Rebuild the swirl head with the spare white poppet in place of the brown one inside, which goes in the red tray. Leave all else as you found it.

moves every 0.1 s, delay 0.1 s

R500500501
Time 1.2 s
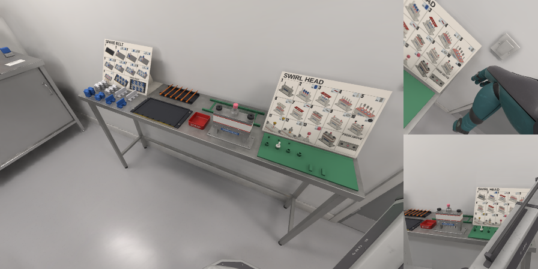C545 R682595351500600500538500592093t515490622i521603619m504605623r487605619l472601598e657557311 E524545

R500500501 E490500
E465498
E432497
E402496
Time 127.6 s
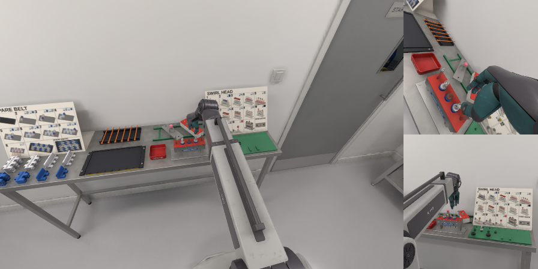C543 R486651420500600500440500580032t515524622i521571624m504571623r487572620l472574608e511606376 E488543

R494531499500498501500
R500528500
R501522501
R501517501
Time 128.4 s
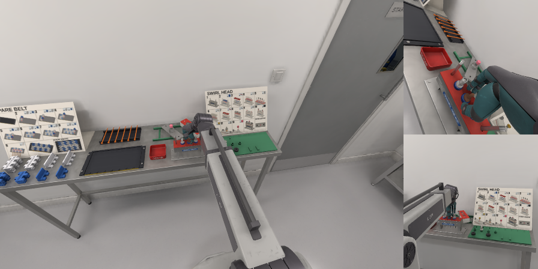C543 R483668419500600500438500578032t515524622i521571624m504571623r487572620l472574608e511619376 E488543

hold
R500500501
Rt500502501i500497500m500498500r500497500
Rt500502500i500496499m500499500l500497500
Rt500507499i500491499m500498500r500492500l500493500
Rt500503500m500497500r500497500l500499500
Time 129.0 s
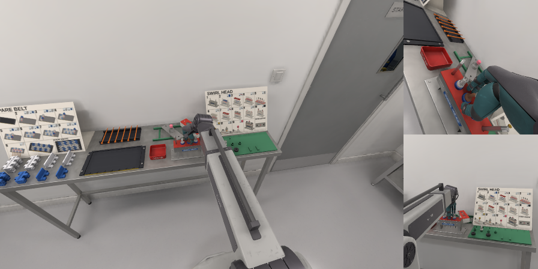C543 R483668419500600500438500578028t515526622i521567623m504570623r487569620l472572608e510619376 E488543

Rt500504500m500495500r500496500l500499500
Rt500503501i500496500m500495500r500494500l500496500
Rt500504500i500496499m500495500l500496500
Rt500499500i500495499m500495500r500494500l500496500
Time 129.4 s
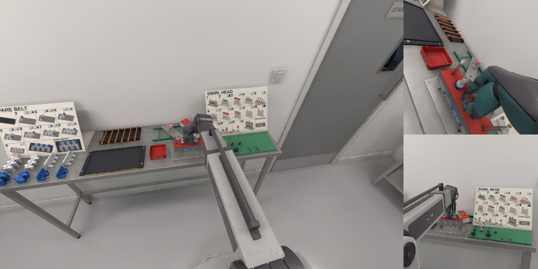C543 R483668419500600500438500578017t515530622i521560622m504565623r487562620l472567608e510619376 E488543

R500501501i500501500m500495500r500494500l500495500
Ri500504501m500495500r500494500l500494500
Rr500494500l500494500
Rt500506498i500497499m500499499r500499500l501494499
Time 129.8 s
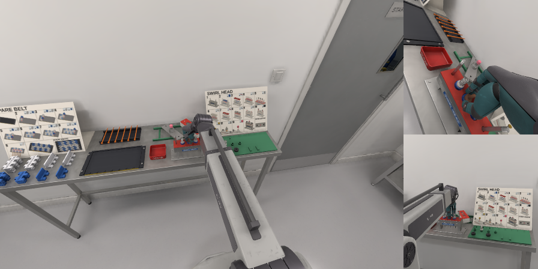C543 R483668419500600500438500578017t515529622i521562623m504560623r487554620l472561608e510619376 E488543

R501500500t501510498i500493499
R501497500l500498500
R501493501t500505499i500497500m501497499
R501488501t500502499
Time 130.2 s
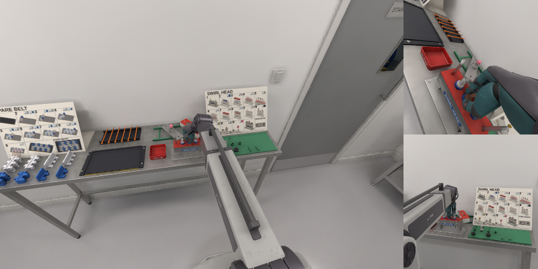C543 R483667419500600500438500578012t515533622i521559622m504561623r487554620l472556607e510618376 E488543

R501484501
R500478501t500504499i500498500
R500472501i500499500m500498499
R498469500
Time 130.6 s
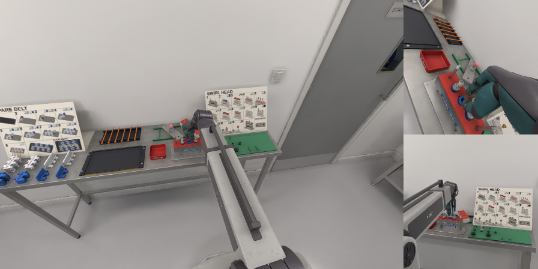C543 R483659419500600500438500578013t515531622i521558622m504560623r487554620l472556607e510611376 E488543

R493471499500501500500
R479480496500504500500
R463489493500506500500
R452496490500507500500
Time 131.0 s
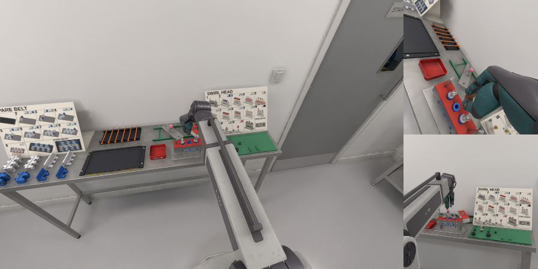C543 R477649418500600500441500581013t515531622i522559622m504560623r487554620l472556607e502603374 E488543

R447501489500507500500t500505499
R446507490500508500500t501508498i499496499m500495499r500498500l500498500
R447514493500508501500
R452524499500508501500i499495499
